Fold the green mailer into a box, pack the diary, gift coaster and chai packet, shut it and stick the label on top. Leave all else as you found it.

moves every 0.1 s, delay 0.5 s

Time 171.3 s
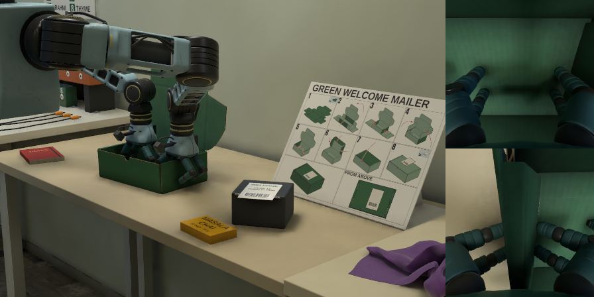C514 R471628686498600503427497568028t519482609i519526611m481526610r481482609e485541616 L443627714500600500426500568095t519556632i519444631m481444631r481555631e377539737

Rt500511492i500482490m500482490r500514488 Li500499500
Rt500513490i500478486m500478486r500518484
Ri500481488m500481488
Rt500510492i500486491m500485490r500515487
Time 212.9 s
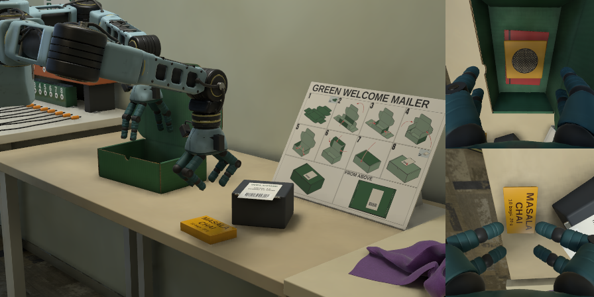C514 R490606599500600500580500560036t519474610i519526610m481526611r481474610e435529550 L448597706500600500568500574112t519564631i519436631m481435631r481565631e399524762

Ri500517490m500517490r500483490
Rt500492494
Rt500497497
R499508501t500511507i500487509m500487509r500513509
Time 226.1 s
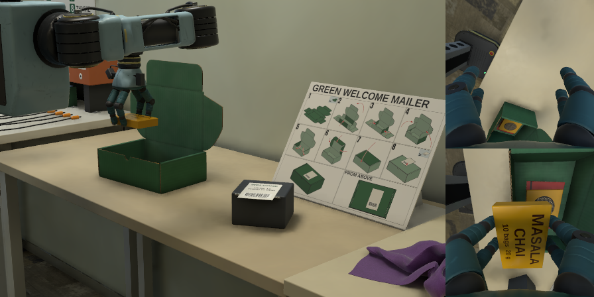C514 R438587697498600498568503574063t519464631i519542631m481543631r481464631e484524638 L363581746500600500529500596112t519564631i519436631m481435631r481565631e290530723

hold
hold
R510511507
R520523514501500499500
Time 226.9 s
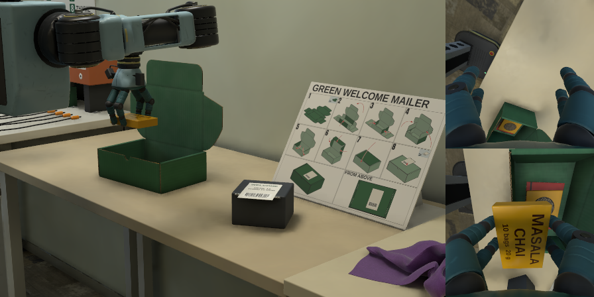C514 R438587698498600498568503574063t519464631i519542631m481543631r481464631e484524638 L363581747500600500529500596112t518564631i519436631m481435631r481565631e290530723

hold
R500500498501500499500
hold
hold
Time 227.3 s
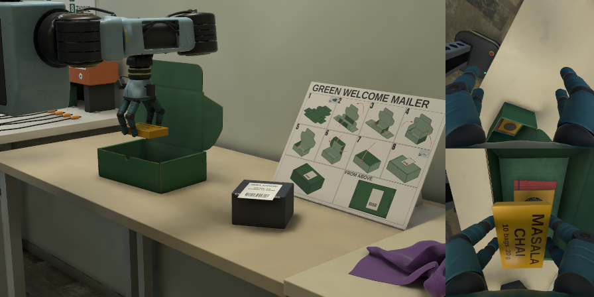C514 R445596704499600499567502574063t519464631i519542631m481543631r481464631e484529639 L363581747500600500529500596112t518564631i519436631m481435631r481565631e290530723

R504514503
R508529507
R507539507e493518506
R505539503e493518506
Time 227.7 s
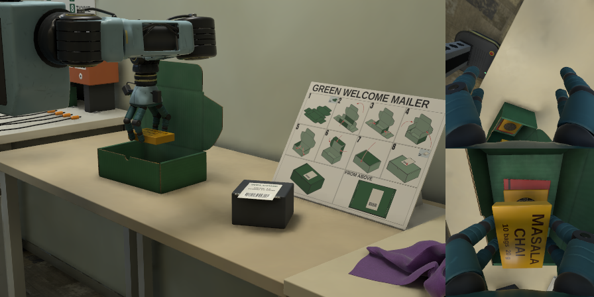C514 R448599706500600500567500574063t519464631i519542631m481543631r481464631e483531639 L362581747500600500529500596112t518564631i519436631m481435631r481565631e290530722

R501532500e495514503
R500525498e496512502
R500518498e497510501
R500515499e497506502
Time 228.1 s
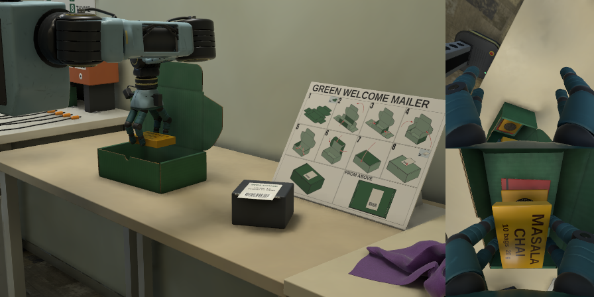C514 R449605707500600500568500574063t519464631i519542631m481543631r481464631e482535640 L362581747500600500529500596112t519564631i519436631m481435631r481565631e290530723

R500509499e498504501
R500504499
hold
hold
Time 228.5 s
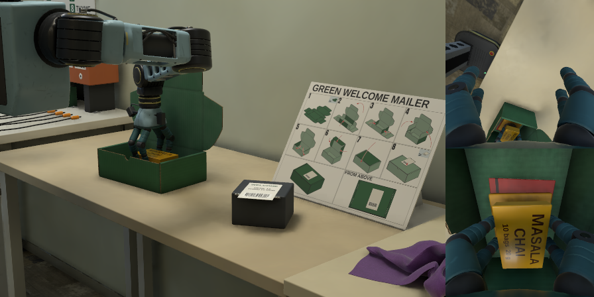C514 R450615708500600499568500574063t519464631i519542631m481543631r481464631e481538641 L363581747500600500529500596112t518564631i519436631m481435631r481565631e290530723

hold
Rt500508499i500486499m500487499r500512498 L522495501499504497500t500489500i500512500m500511500r500488500
Rt500501500i500501500m500501500r500501500 L545491503497508494500m500512500
Rt500498500i500502500m500502500r500498500 L563488505496512492500t500489500i500511500r500489500
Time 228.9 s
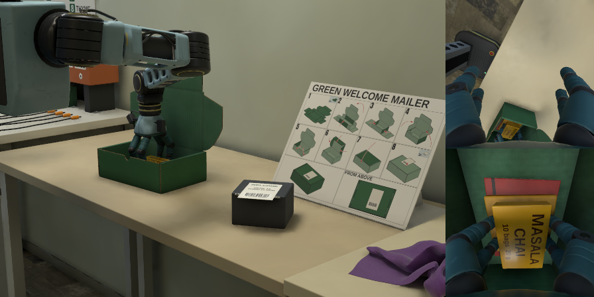C514 R450619708500600500568500574063t519464631i519542631m481543631r481464631e480540642 L363581747500600500529500596112t518564631i519436631m481435631r481565631e290530723

R501497499t500496500i500504500m500504500r500496500 L568487506495513492500t500490499i500510499m500510499r500490499
R500477499t500487500i500509500m500509500r500487500 L568487506495513491500t500489500i500511500m500510500r500489500
R499454498501499500500t500486500i500510500m500510500r500486500 L567486505496512490500t500489500i500511500m500511500r500489500
R497441495501494499500t500491500i500505500m500505500r500490500 L567486505496512490500t500488500i500512500m500512500r500488500
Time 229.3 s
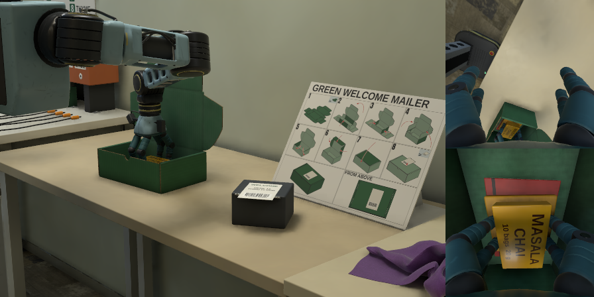C514 R450619708500600500568500574063t519464631i519543631m481543631r481464631e480540642 L364580747501600500529500596108t519562632i519438631m481437632r481563631e291529723

R496442491502487498500t500498500i500499500m500498500r500497500 L567486505496512490500t500489500i500511500m500511500r500488500e554489520
R498449490502478497500i500496500 L568487506496513490500t500489500i500511500m500511500r500488500e555490516
R504456492503471497500i500497500e508475489 L568487506496512490500t500495500i500510500m500512500r500489500e556491512
R509461493503466496500e508477488 L568487506496512490500t500495500i500505500m500505500r500495500
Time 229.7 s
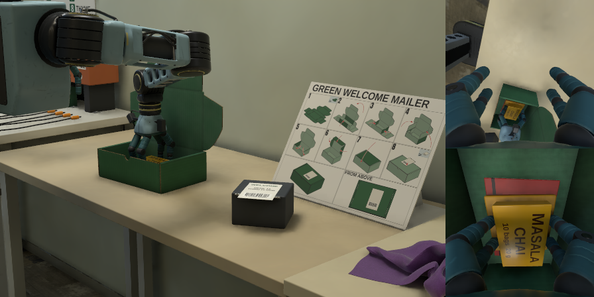C514 R450616708500600500568500574078t519455631i519549631m481550631r481456631e481537641 L389576750510599492545503589076t519545631i519454631m481452631r481547631e311523739

R512463494504465496500 L564487505496511490500t500497500i500505500m500505500r500496500
R514464494504464496500 L545491503498508493500t500496499i500505499m500504499r500496499
R515464495504464496500 L524495500t500491498i500513497m500513497r500487497
R514465495504464495500 Lt500499500i500501500m500502500r500499500
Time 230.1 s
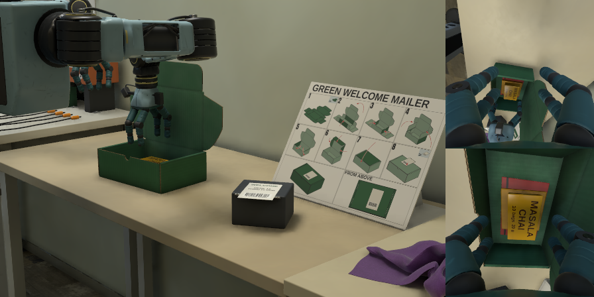C514 R449597706502600503554496584085t519450631i519551631m481551631r481450631e485528637 L412572752518597484557503582050t519532631i519466631m481465631r481534631e329520745

R513464495505465495500 L500498499501500498500
R514465495504465495500e507488483
R515464495504465496500e507487481
R515465495504465496500
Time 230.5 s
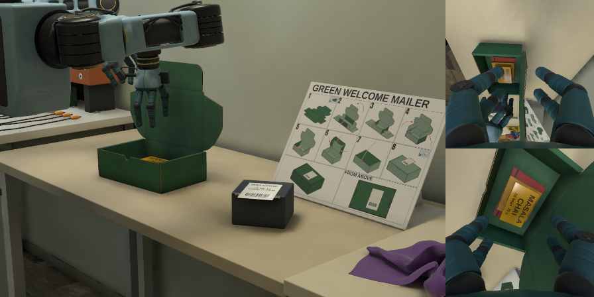C514 R453586705504600509520490597084t519450631i519550631m481550631r481450631e487523633 L430568753524594477567502575041t519529631i519471631m481470631r481529631e343520746

R515465495504464496500 Lm500499500
R515465495505464496500
R515465495505464496500
R516465495505465495500
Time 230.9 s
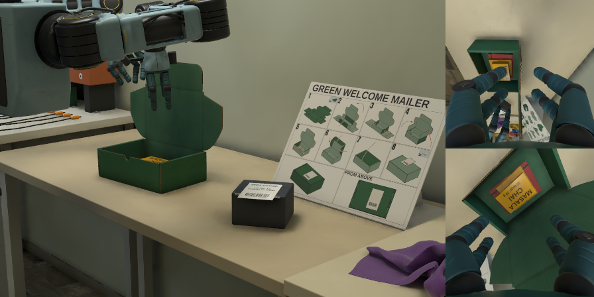C514 R457573703504599517477485596084t519450631i519550631m481550631r481450631e490519626 L432568753525594477567500574037t519527631i519474631m481473631r481527631e344520746

R518467495504465495500
R522471494504465495500e503496486
R527477493504464496500
R531488492505464496500
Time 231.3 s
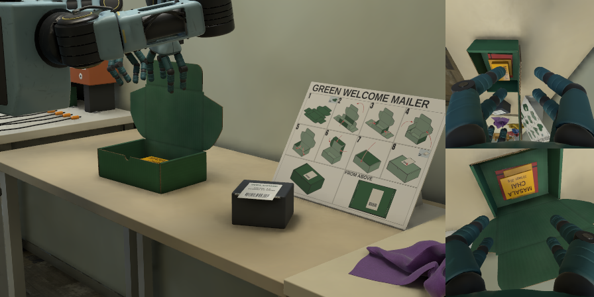C514 R463560702500597523435482574084t519450631i519550631m481550631r481450631e493515618 L432568753526594477567500574039t519528631i519473631m481472631r481528631e344519746

R533501491505464496500
R533513491505465495500
R530521492505465495500
R527525493505465495500
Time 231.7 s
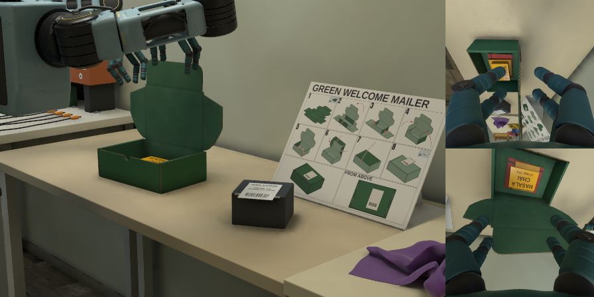C514 R469550701495596527412483544084t519450631i519550631m481550631r481450631e494514615 L432568753526594477567500574039t519528631i519473631m481472631r481528631e344519746

R525528494505464495500e502513494
R524528494505464495500e501513497
R524529494505465495500e501513499
R524528494505465495500
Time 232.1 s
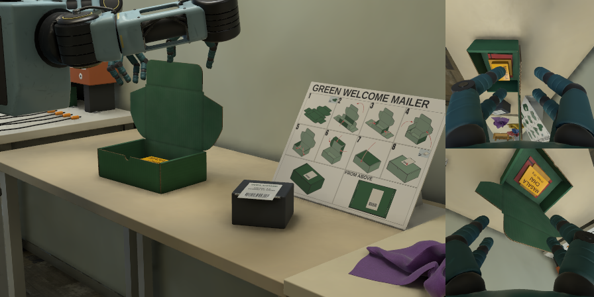C514 R480549698487595529401486502084t519450631i519550631m481550631r481450631e496517609 L432568753526594477567500574039t519528631i519473631m481472631r481528631e344519746

R523527494505467495500
R516520495503476496500
hold
hold
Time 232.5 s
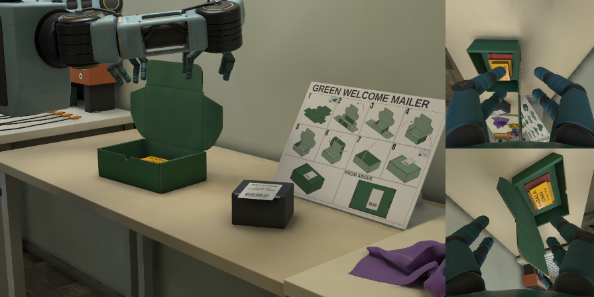C514 R489558696480594527409492460084t519450631i519550631m481550631r481450631e497523606 L432568753526594477567500574039t519528631i519473631m481472631r481528631e344520746

hold
hold
hold
hold
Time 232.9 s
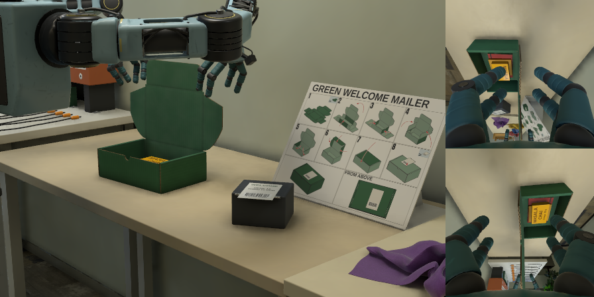C514 R497567694474594523430499429084t519450631i519550631m481550631r481450631e497527607 L432568753526594477567500574039t519528631i519473631m481472631r481528631e344519746

R496508501501500500500t500513500i500488500m500488500r500512500 L501509497t500488500i500512500m500512500r500488500
R492517503 L503518495
R490525504t500512500i500489500m500488500r500512500 L505525493t500488500i500512500m500512500r500488500
R491527505t500512500i500489500m500489500r500511500 L506527493t500495499i500507498m500507498r500493498
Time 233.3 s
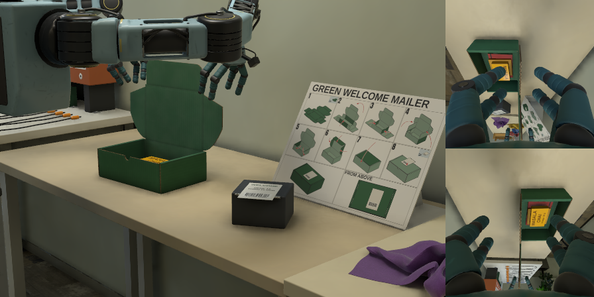C514 R497568694475594523432500426084t519450631i519550631m481550631r481450631e497528607 L432568753526594477567500574039t519528631i519473631m481472631r481528631e344519746

R491527506t500512500i500488500m500488500r500512500 L507527493500500500500t500498500i500503500m500504500r500496500
R492525506t500512500i500488500m500488500r500512500 L506525493r500498500
R494517503t500512500i500488500m500488500r500512500 L504517494
R497508501t500512500i500487500m500487500r500513500 L501508496500500500500
